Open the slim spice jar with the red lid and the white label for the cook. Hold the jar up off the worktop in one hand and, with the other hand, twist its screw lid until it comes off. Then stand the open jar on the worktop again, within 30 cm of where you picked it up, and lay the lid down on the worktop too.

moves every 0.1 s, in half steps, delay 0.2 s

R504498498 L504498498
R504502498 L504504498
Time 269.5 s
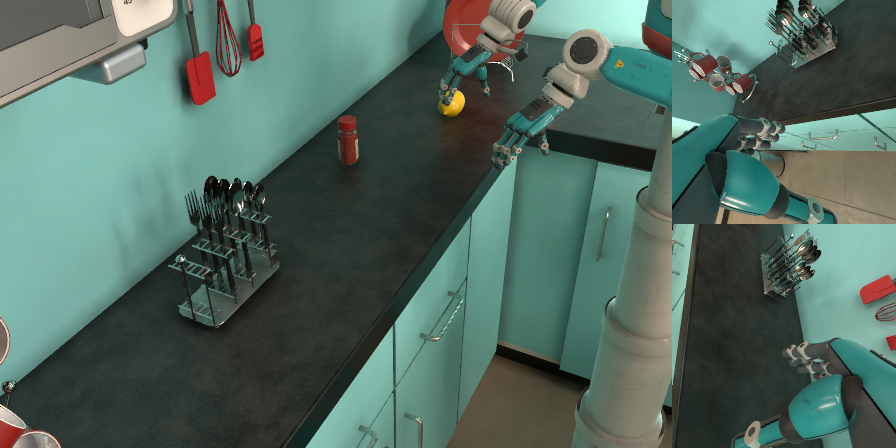C536 R551636534500600500404500473063t510492581i514569582m503570583r492570580l481569568e606567553 L561628467500600500596500526063t510508581i514431582m503430583r492430580l481431568e619593436

R504514498e498516499 L503516499e498516503
R504530498e500532500 L503530499e496532502
R503542499e498544499 L503542499e497542501
R503552499e496550495 L501552498e499542502
R504548498e497546498 L502548497e499542502
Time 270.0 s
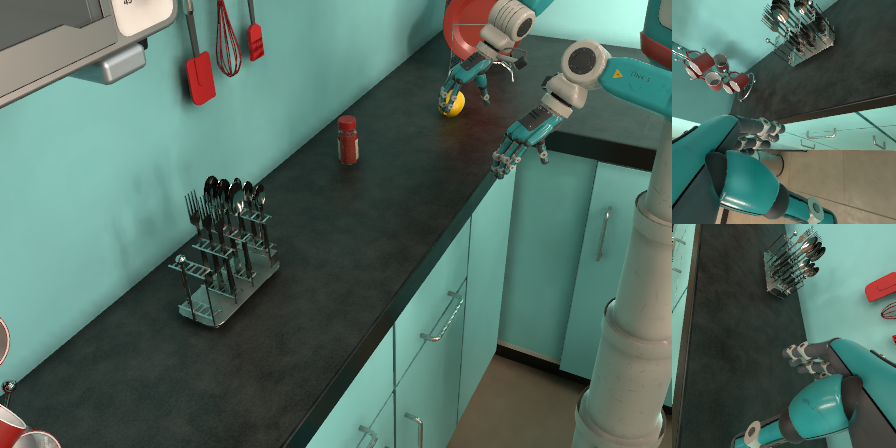C536 R551641534500600500404500473063t510492581i514569582m503570583r492570580l481569568e607570553 L561633467500600500596500527063t510508581i514431582m503430583r492430580l481431568e619596436

R504542498e498544499 L504544498e499542502
R504540498e497542501 L504540498e499542502
R503540499e497542501 L503540499e498542503
R501538498e497542501 L503540499e498542503
R503538499e499542502 L503540499e499542502
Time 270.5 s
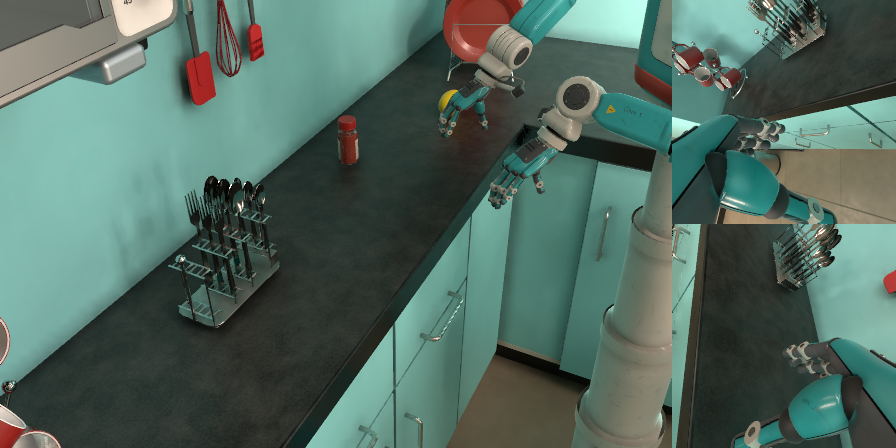C536 R551654534500600500404500473063t510492581i514569582m503570583r492570580l481569568e607583552 L561646467500600500596500526063t510508581i514431582m503430583r492430580l481431568e619608436

R504538498e499540502 L504538498e497542501
R504532498e501536503 L504532498e497542501
R502518497e500524504 L503518499e497532501
hold
hold
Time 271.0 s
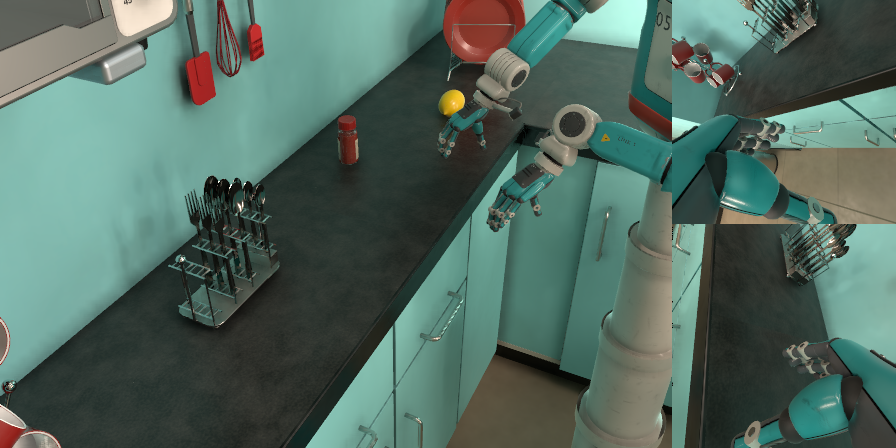C536 R551663534500600500404500473063t510492581i514569582m503570583r492570580l481569568e607594553 L561655467500600500596500526063t510508581i514431582m503430583r492430580l481431568e619619435

L502500497
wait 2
R503498499
L503500499
L503504499
R504498498e501502503 L503506499e499508502
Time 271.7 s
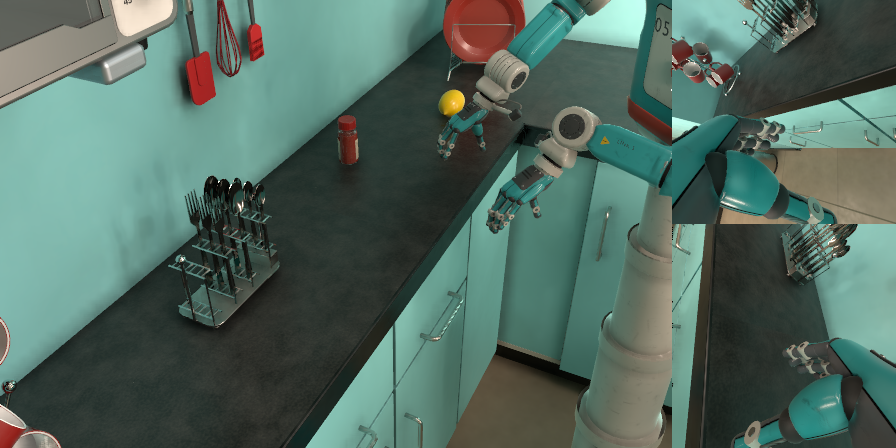C536 R551663534500600500404500473063t510492581i514569582m503570583r492570580l481569568e607595553 L561656467500600500596500526063t510508581i514431582m503430583r492430580l481431568e619621435

Re501504505 L504510498e499514502
L504512498e499516502
Re500504507 L503516499e499516502
Re500504507 L503518499e498518503
Re502506508 L501522498e499522502
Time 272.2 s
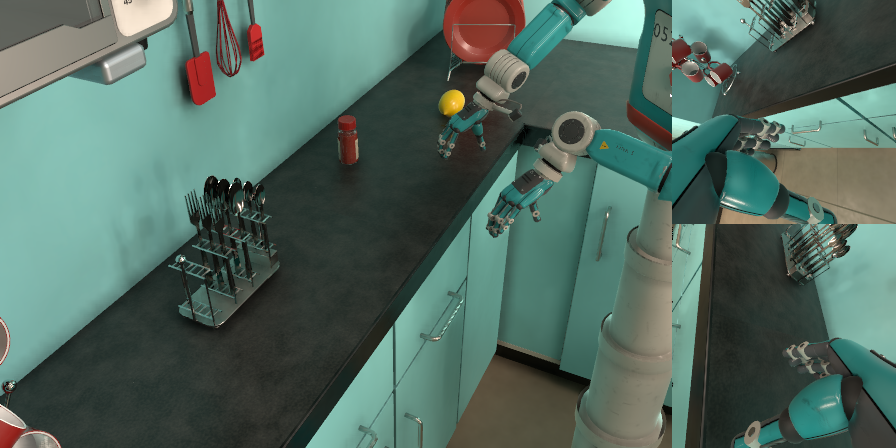C536 R551663534500600500404500473063t510492581i514569582m503570583r492570580l481569568e607595554 L561658467500600500596500526063t510508581i514431582m503430583r492430580l481431568e619623435

Re501506510 L502524497e499526502
Re501506510 L504526498e497528501
R503496499e501506510 L503528499e497530501
Re501506510 L503532499e498534503
Re501508510 L503534499e499536502
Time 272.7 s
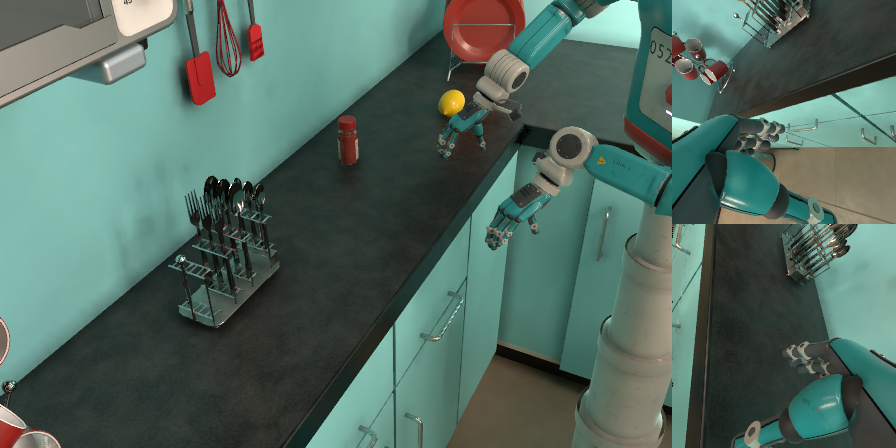C536 R551663534500600500404500473063t510492581i514569582m503570583r492570580l481569568e608597556 L561664467500600500596500526063t510508581i514431582m503430583r492430580l481431568e619629435

Re502510508 L503536499e499538502
Re504512509 L501538498e497540501
R502498497e508516507 L502540497e497542501
Re514526504 L504540498e499542502
Re523540497 L503542499e499542502
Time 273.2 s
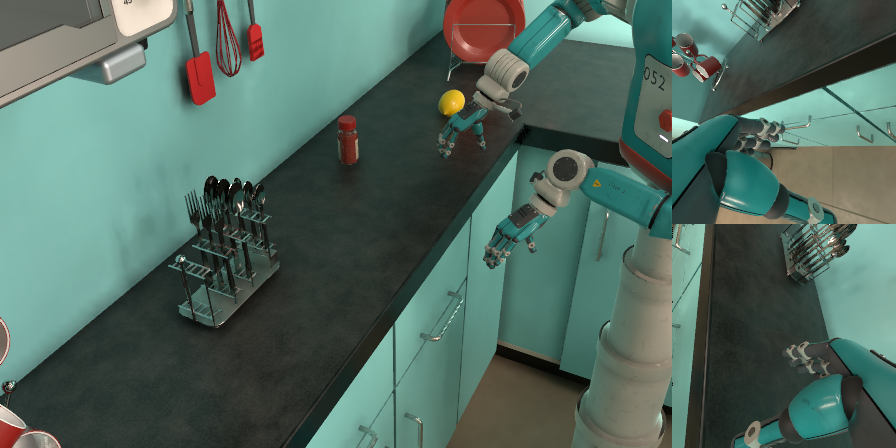C536 R551663534500600500404500473063t510492581i514569582m503570583r492570580l481569568e609600558 L561674467500600500596500526063t510508581i514431582m503430583r492430580l481431568e619639435

Re525548497 L503544499e499542502
Re522548494 L503544499e497542501
Re516544496 L503546499e499542502
Re514542497 L501546498e499542502
Re511542497 L501548498e499542502
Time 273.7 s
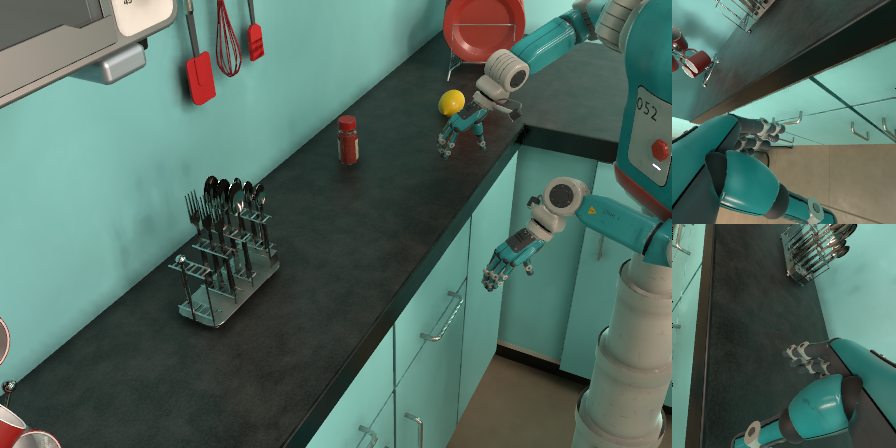C536 R551663534500600500404500473063t510492581i514569582m503570583r492570580l481569568e615610558 L561686467500600500596500527063t510508581i514431582m503430583r492430580l481431568e619650435

Re508540498 L501546498e497542501
Re505538499 L504540498e497542501
Re505536499 L504538498e499542502
Re503536499 L503538499e499542502
Re502536501 L503542499e497542501
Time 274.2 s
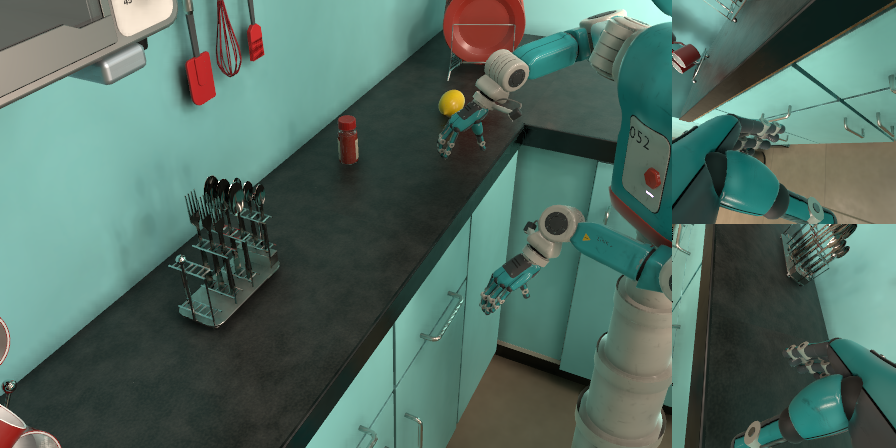C536 R551663534500600500404500473063t510492581i514569582m503570583r492570580l481569568e618621557 L561698467500600500596500527063t510508581i514431582m503430583r492430580l481431568e619661435

Re500536500 L501542498e497542501
Re497534501 L501542498e499542502
Re497536501 L503540499e499542502
Re496536500 L503540499e497542501
R503500499e495536501 L503540499e497542501
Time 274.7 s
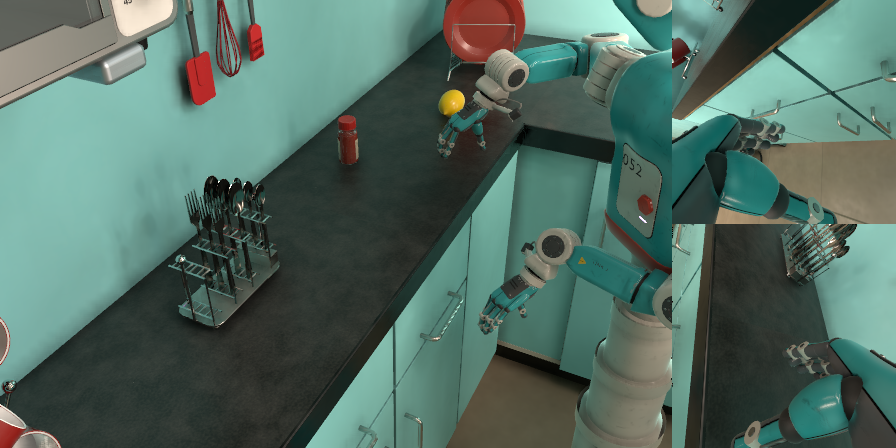C536 R551663534500600500404500473063t510492581i514569582m503570583r492570580l481569568e618630557 L561709467500600500596500526063t510508581i514431582m503430583r492430580l481431568e619673435

Re492536502 L501538498e499542502
Re490536501 L501536498e499542502
Re489536503 L503534499e497542501
Re487536502 L503534499e498542499
Re487534502 L501532498e497542501
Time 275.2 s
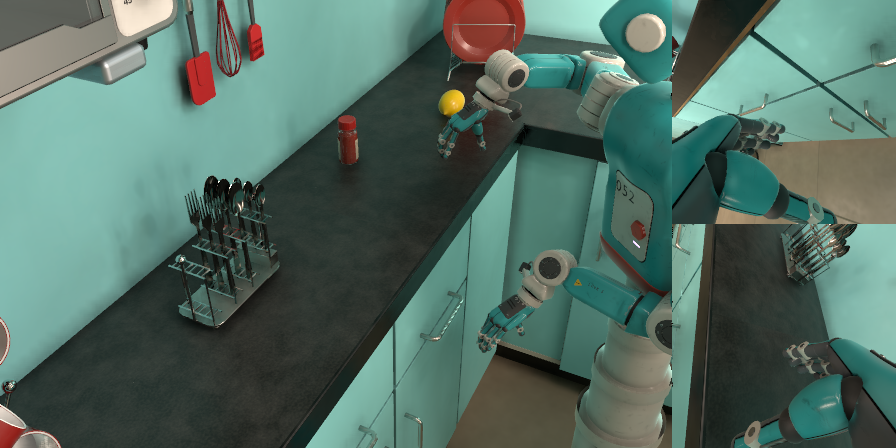C536 R551663534500600500404500473063t510492581i514569582m503570583r492570580l481569568e617640557 L561720467500600500596500526063t510508581i514431582m503430583r492430580l481431568e619684435

Re487528502 L501528498e497536501
Re489522503 L503526499e497528501
Re490520501 L503524499e499524502
Re490518501 L503520499e499520502
R504502498e492514502 L501516498e499518502
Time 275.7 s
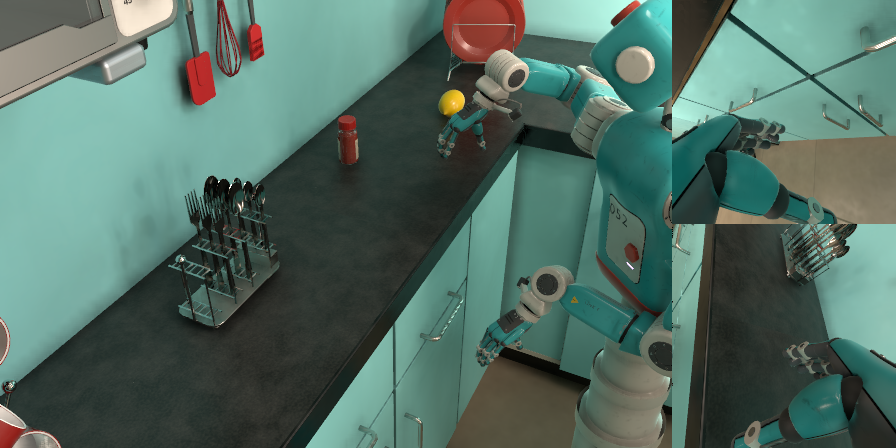C536 R551663534500600500404500473063t510492581i514569582m503570583r492570580l481569568e614648558 L561728467500600500596500526063t510508581i514431582m503430583r492430580l481431568e618694435

Re495512501 L501514498e497516501
L503512499e497512501
L503510499e499508502
Le499506502
hold
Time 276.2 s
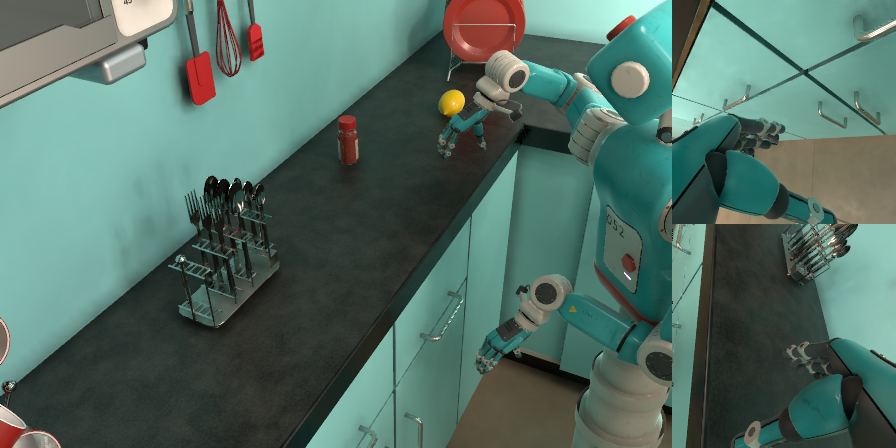C536 R552663534500600500404500473063t510492581i514569582m503570583r492570580l481569568e612652558 L561732467500600500596500526063t510508581i514431582m503430583r492430580l481431568e618698435

L501500498
hold
hold
R495500509494506506500e499512497
R489500519487514511500e503524495
R482500531479522515500e502536492 L503500499
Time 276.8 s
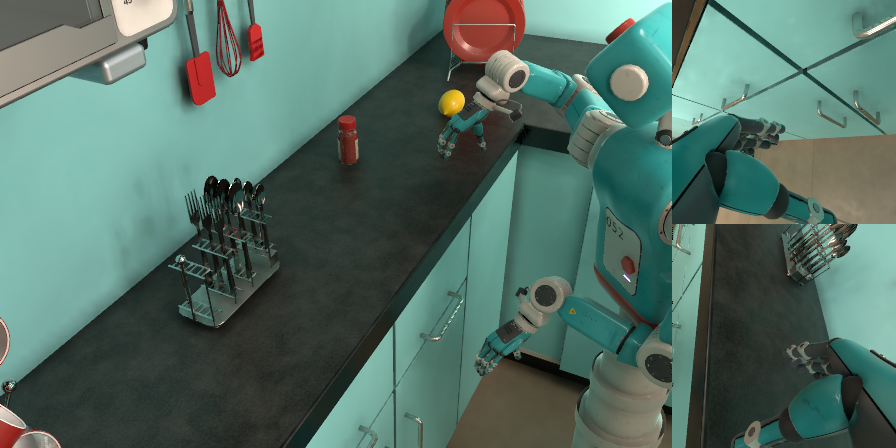C536 R551663534500600500404500473063t510492581i514569582m503570583r492570580l481569568e611652558 L561733467500600500596500526063t510508581i514431582m503430583r492430580l481431568e618699435

R475500538473528519500e497544489
R473500542469530521500e498546487
R473500542470530524500
R473502542471532522500
R473500542469532521500
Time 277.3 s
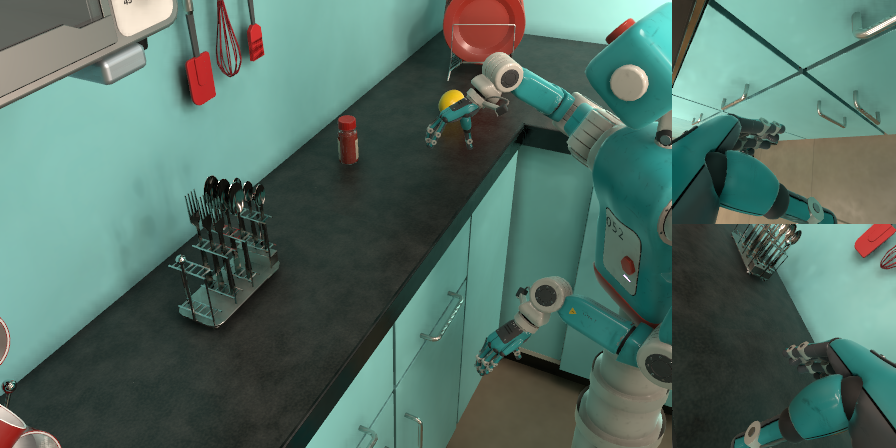C536 R545664542484597481402483495063t510492581i514569582m503570583r492570580l481569568e612662556 L561733467500600500596500526063t510508581i514431582m503430583r492430580l481431568e618699435

R473500542469532521500
R474502540471530522500
R474502540470530524500
R474502540470532524500
R471502541471532522500
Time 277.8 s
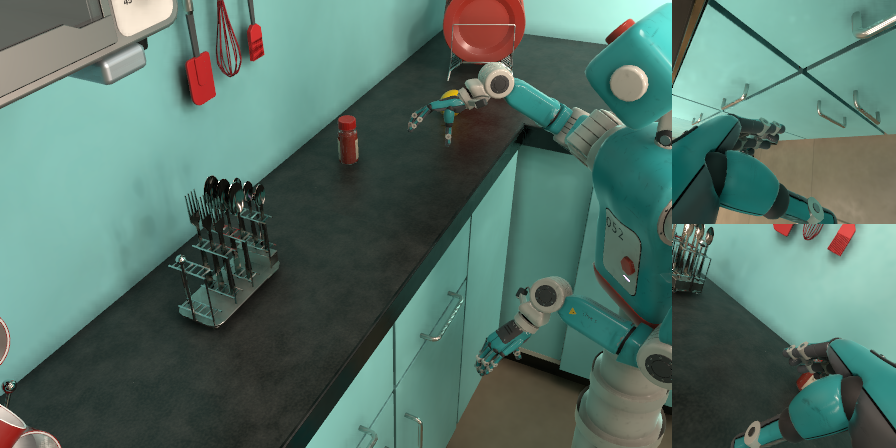C536 R536664553458583463410468530063t510492581i514569582m503570583r492570580l481569568e612668553 L561733467500600500596500526063t510508581i514431582m503430583r492430580l481431568e618699435

R472502539469532521500
R472502539469532521500
R474502540471532522500
R472502539471530522500
R472502539471530522500
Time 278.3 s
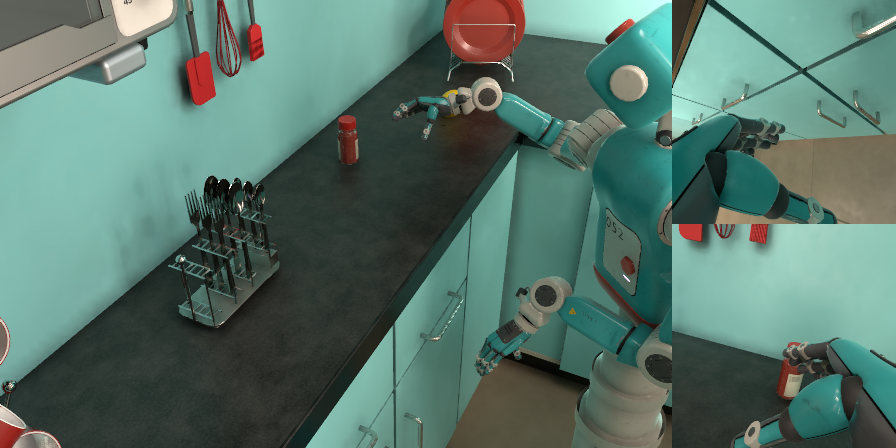C536 R528664564432561458430466563063t510492581i514569582m503570583r492570580l481569568e609674551 L561733467500600500596500526063t510508581i514431582m503430583r492430580l481431568e618699435

R473502537471532522500
R473502537468532523500
R471500536468532523500
R470500538471532522500
R470502538471532522500
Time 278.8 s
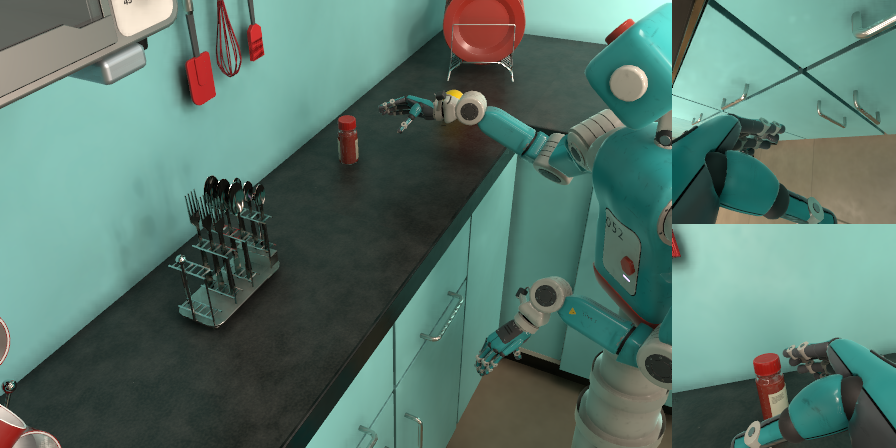C536 R519665575412534467458476588063t510492581i514569582m503570583r492570580l481569568e601679547 L561733467500600500596500526063t510508581i514431582m503430583r492430580l481431568e618699435

R474502536471530522500
R479500527475524518500
R484500519481518512500
R492500509
hold
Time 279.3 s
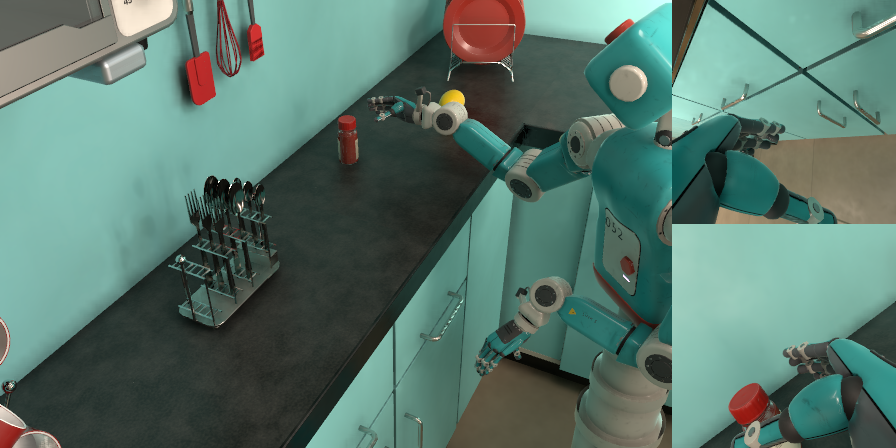C536 R511665584402511485484494599063t510492581i514569582m503570583r492570580l481569568e586683540 L561733467500600500596500526063t510508581i514431582m503430583r492430580l481431568e618699435

hold
hold
hold
hold
R505496499
R507494497
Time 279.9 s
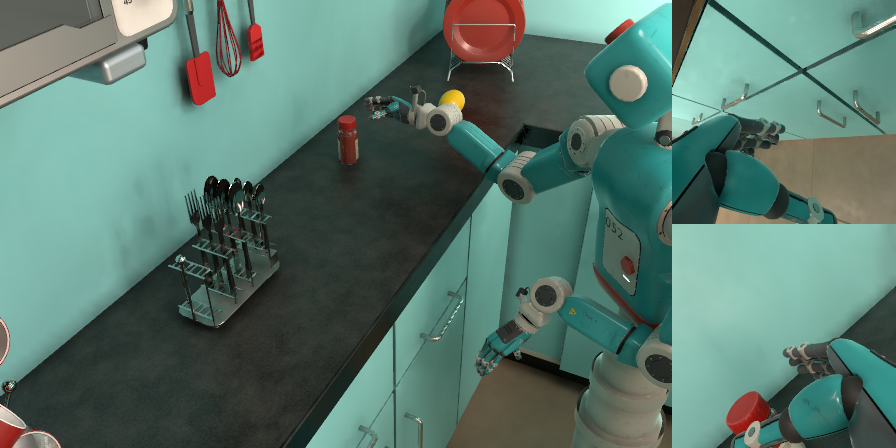C536 R509665586401507490490500600063t510492581i514569582m503570583r492570580l481569568e583683539 L561733467500600500596500526063t510508581i514431582m503430583r492430580l481431568e618699435

hold
R504498498
hold
hold
R497510498
R490524497
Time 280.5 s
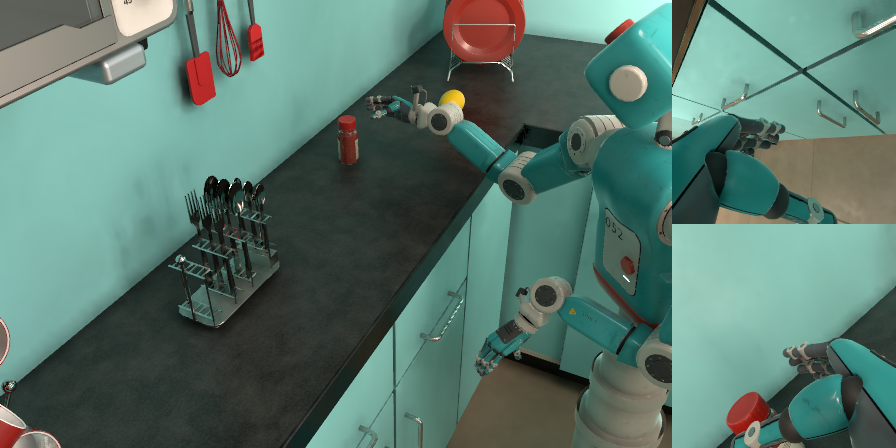C536 R510665586401507490490500600063t510492581i514569582m503570583r492570580l481569568e584683539 L561733467500600500596500526063t510508581i514431582m503430583r492430580l481431568e618699435

R484540492
R479550492
R474552494
R469544493
R466530491
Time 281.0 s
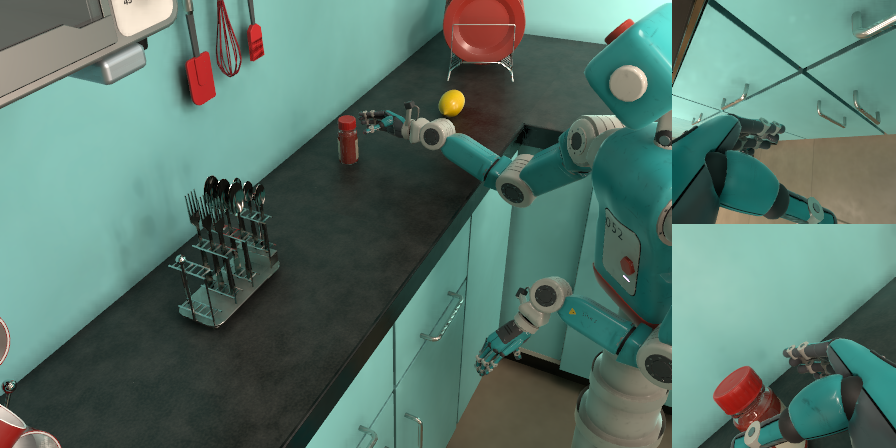C536 R505674585401507490490500600063t510492581i514569582m503570583r492570580l481569568e582683537 L561733467500600500596500526063t510508581i514431582m503430583r492430580l481431568e618699435

R465518493
R465510493
R466502494
R474500494
R483498497
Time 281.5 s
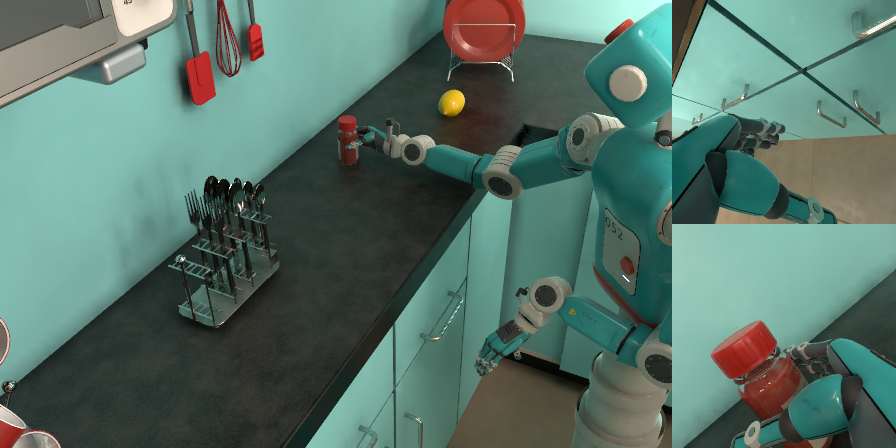C536 R495681584401507490490500600063t510492581i514569582m503570583r492570580l481569568e575678537 L561733467500600500596500526063t510508581i514431582m503430583r492430580l481431568e618699435

hold
hold
hold
hold
hold
Rt500505501i500495501m500495500r500495500l500497502 L502498492500508500500t500498501i500502501r500505500l500503502
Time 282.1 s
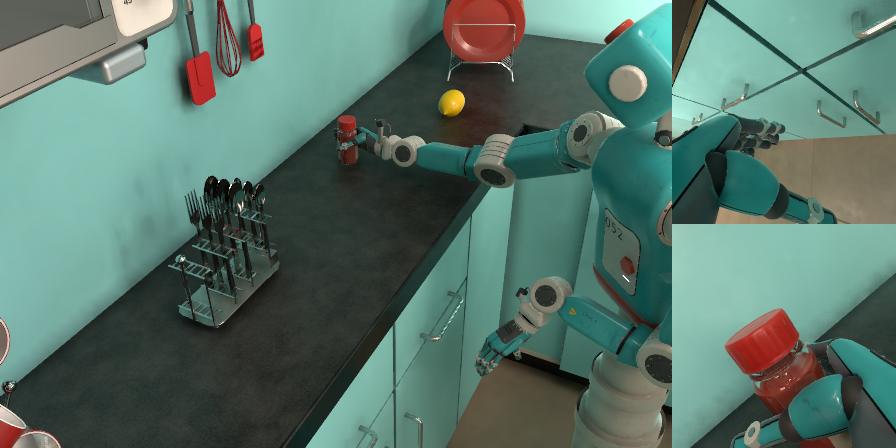C536 R491681584401507490490500600063t510492581i514569582m503570583r492570580l481569568e571673539 L561733467500600500596500526063t510508581i514431582m503430583r492430580l481431568e618699435

L503498483500518500500t500491502i500504501m500503500
Rt500506500i500494500m500495500r500495500l500496502 L502498473500526500500t500496501i500503501m500505500
Rt500505500i500496500m500495500r500495500l500496502 L502500466500534500500t500494501i500503501m500503500
Rt500505500i500496500m500495500r500495500 L503500464502538501500t500485501i500508501m500505500
Rt500505500i500495500m500495500r500495500l500498501 L503498464502538501500t500498500i500501500m500501500
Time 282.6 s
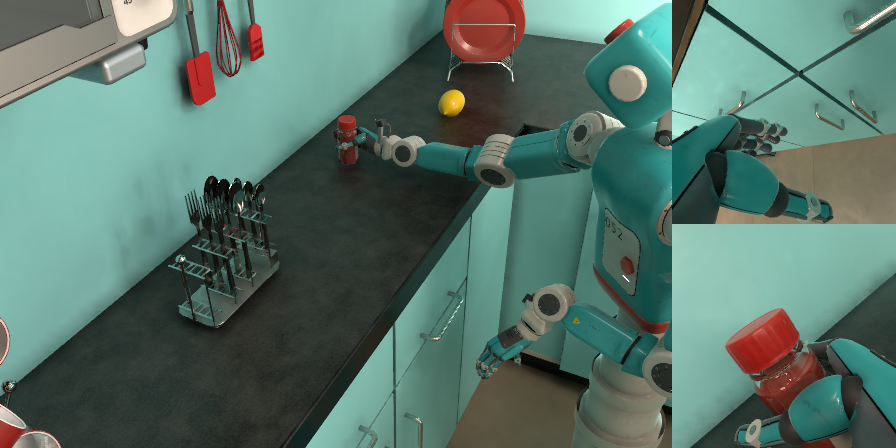C536 R491681584401507490490500600056t510498582i514563583m503565583r492565580l481565570e571673539 L561733463501600500599499512058t510502583i514434583m503434583r492434580l481434569e619700430

Rt500505500m500495500r500495500l501496501 L503498464500538500500t500489500i500505500m500504500
Rt500505500i500496500m500495500r500495500l501496501 L503500467500540500500t500510499i500496499m500499500
Rt500505500i500496500m500495500r500495500 L502500469500540500500
Rt500505500i500496500m500495500r500495500l500493501 L502498469499538502500
Rt500504500i500496500m500495500r500495500 L502498469499538502500t500504499
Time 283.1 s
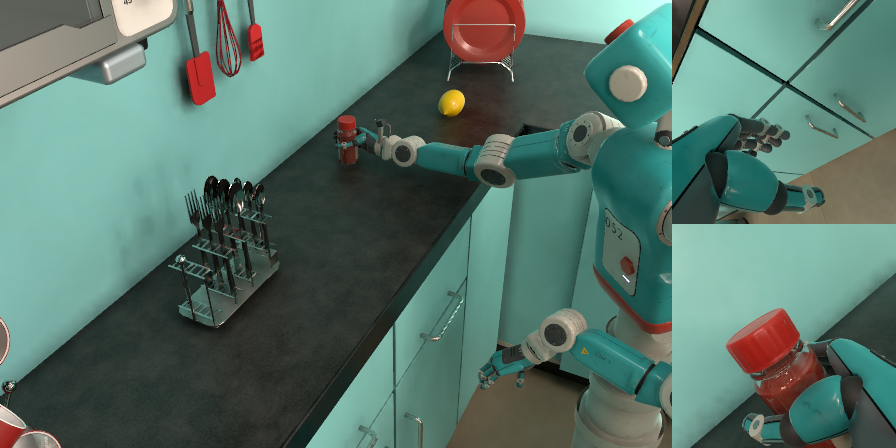C536 R491681584401507490490500600042t510505582i514557583m503557583r492557580l482559572e571673539 L561733454500600500597500476049t510497584i514438584m503436583r492435580l481434569e619697414

Rt500504500i500495500m500495500r500495500 L503500472500538500500
Rt500499500i500495500m500495500r500495500l500502500 L504500474500538500500
R504498498499502502500t500499500i500495500m500495500r500495500 L503498476500538500500
Ri500495500m500495500r500495500 L503498476500538500500e473464463
R504498498500500500500i500494500m500495500r500495500 L502500478500538500500
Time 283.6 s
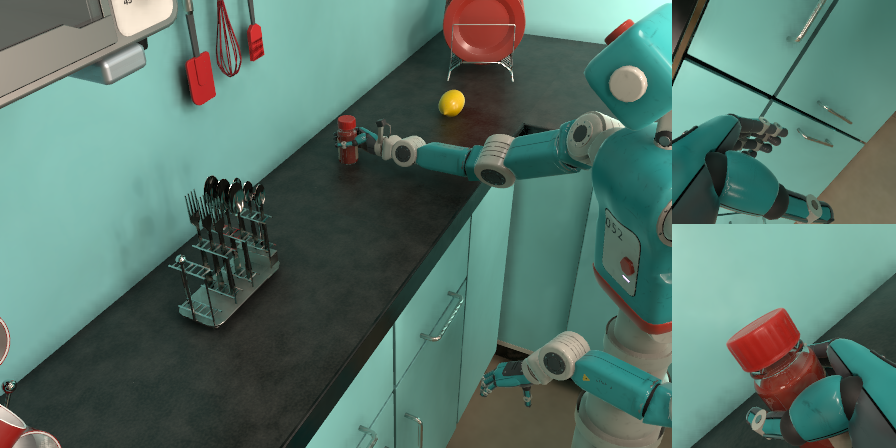C536 R491681584401507490490500600031t510508582i514550583m503549583r492549580l482556572e571673539 L561733447500600500583500444058t510503582i514435583m503435583r492435580l481434569e616690402

Ri500494500m500495500r500495500 L502500480500538500500
Ri500500499m500495500r500495500 L502500485500538500500
R505496496i500501500m500495500r500495500 L503498488500538500500
Rm500495500r500498500 L503498488500540500500
Rt500501500m500495500r500500499 L503498490500540500500
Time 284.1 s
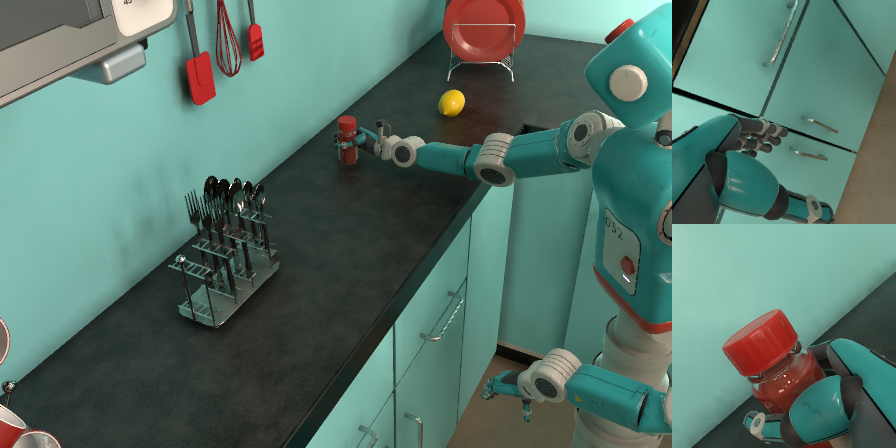C536 R491681584401507491491500600028t510506582i514546583m503542583r492543581l482557572e571672539 L561733442499600499559500419058t510503582i514435583m503435583r492435580l481434569e609682394

Rm500495500 L503498495500538500500
Rt500506500i500496499m500499499r500498499 L504498498500538500500
Rt501516498i500491498m500497498r500499500 L503500499500540500500
Rt502526495i500487496m500495497r500498500 L503498499500540500500
Rt502526493i499488496m500493496r500496499l500499500 L503496499500538500500
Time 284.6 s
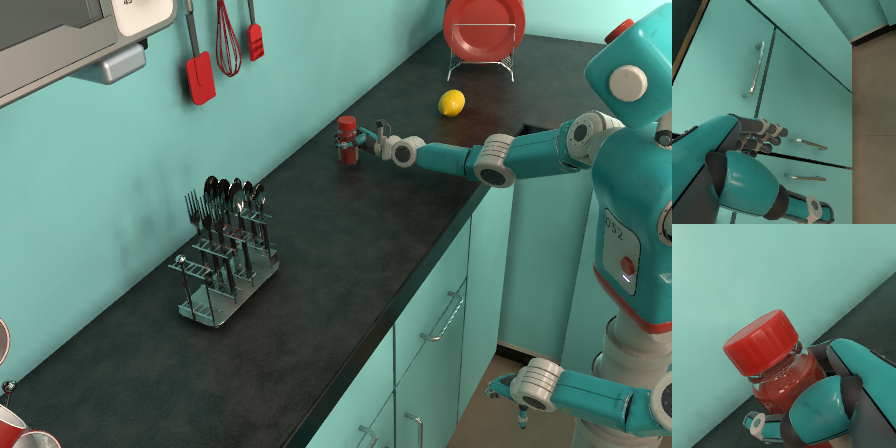C536 R491681584401507491491500600025t510507582i514545583m503538583r492542580l482557572e571672539 L562733440500600499527500404058t510503582i514435583m503435583r492435580l481434569e604678393

Rt501522494r501495498 L503488499500538500500
R505494496t500519495m501493496r501494498 L503476499500538500500
R504482493t500517496i500488497m501493497l500499500 L503462499500540500500
R507466488 L501450498500540500500
R512450479500496500500 L503440499500538500500
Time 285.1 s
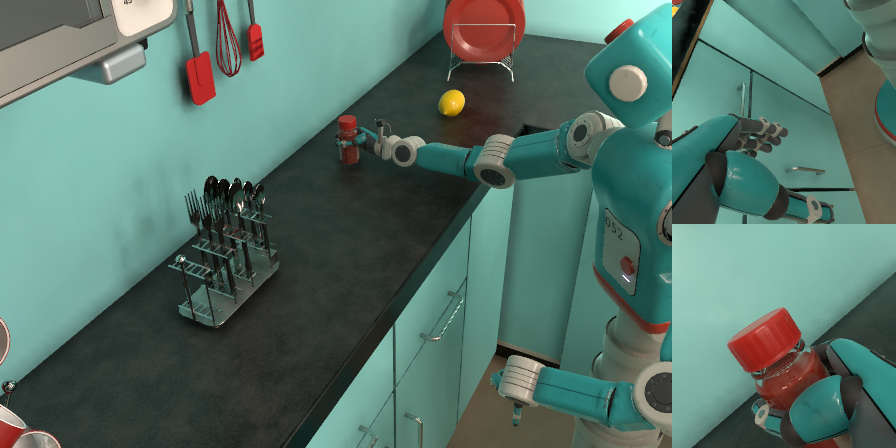C536 R491681583401507491491500600015t511514580i513543581m503536581r492541580l482556572e571673538 L562730440500600500492500400058t510503582i514435583m503435583r492435580l481434569e599677394

R520440470500492500500 L504430498500538500500
R530446453500482500500t501518496i500490497m500497499l500499500 L504420498500538500500
R540462433502470501500 L503414499500538500500
R545476420502462501500 L503408499500538500500
R546484411500456500500e567526517 L503406499500538500500
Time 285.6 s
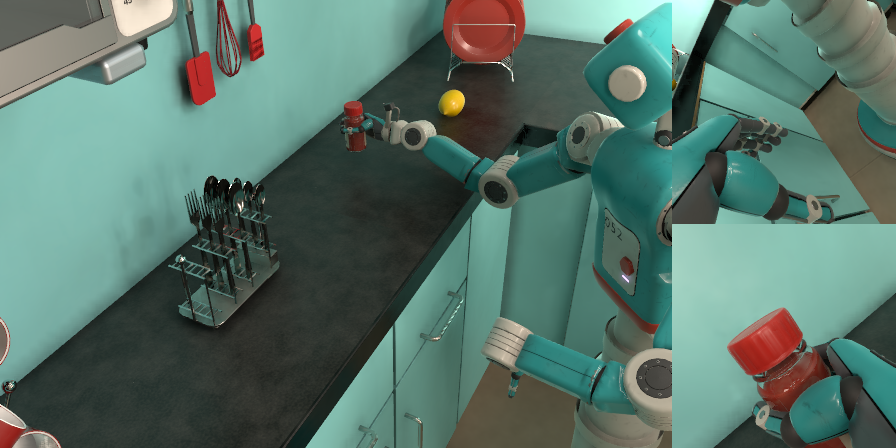C536 R496669575402507481481500598014t510514580i513541581m503535581r492539579l482555572e573681533 L561712440500600500457500410058t510503582i514435583m503435583r492435580l481434569e593670393

R548488405500452500500e568516522 L503402499500538500500
R550492401499450502500 L503400499500538500500
R551496400499448502500 L503400499500538500500
R550498397500448500500 L503402499500538500500e465436519
R550498397500446500500 L503404499500540500500e471422518
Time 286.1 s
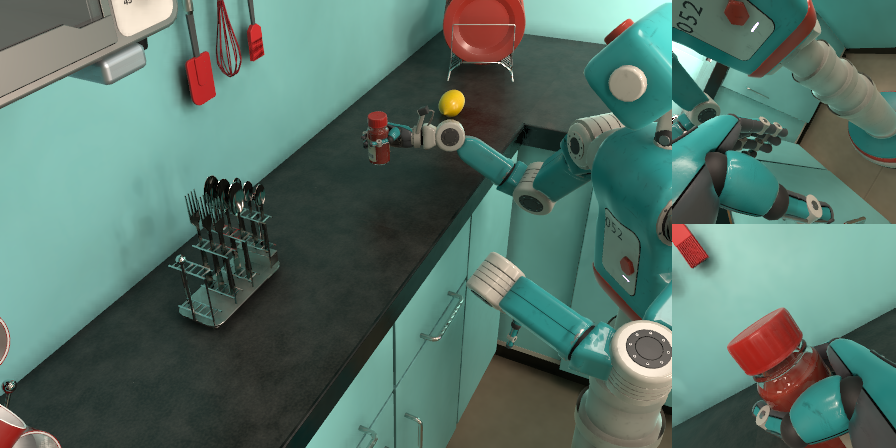C536 R508666551417507445445500583014t510514580i514541581m503535581r492539579l482555572e591688536 L562686440499600500429499430058t510503582i514435583m503435583r492435580l481434569e586660395

R552498398500446500500 L504406498500538500500e476416521
R552500398500448500500 L504412498500538500500e481420524
R550500397498448499500 L503418499500538500500e487424530
R550500397498448499500 L503428499500538500500e494432529
R550500397500446500500 L503438499500538500500e501424533
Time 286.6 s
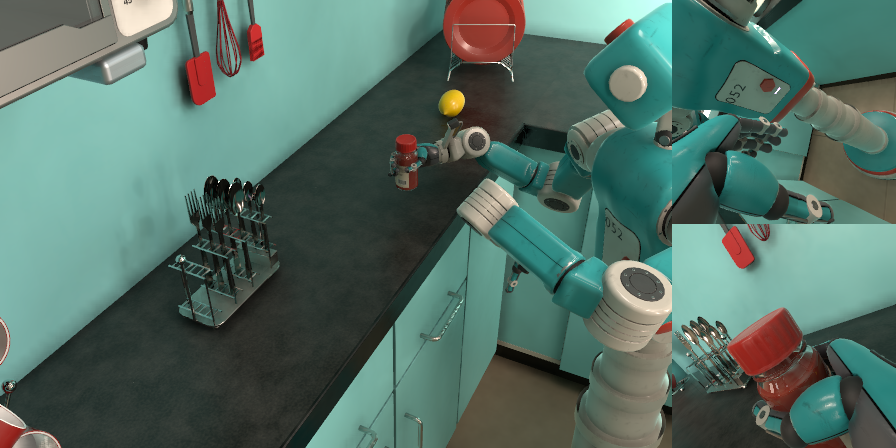C536 R522667524450508414413500550014t510514580i514541581m503535581r492539579l482555572e602688538 L562662440499600500409499460058t510503582i514435583m503435583r492435580l481434569e579640399

R548500396499446502500 L504448498500540500500e511414537
R548498396497448501500 L504458498500538500500e519412542
R550500397498448499500e481506489 L504472498500538500500e520426545
R550500397500448500500e472508488 L503484499500538500500e517444545
R548500396500448500500 L503492499500538500500e513460540
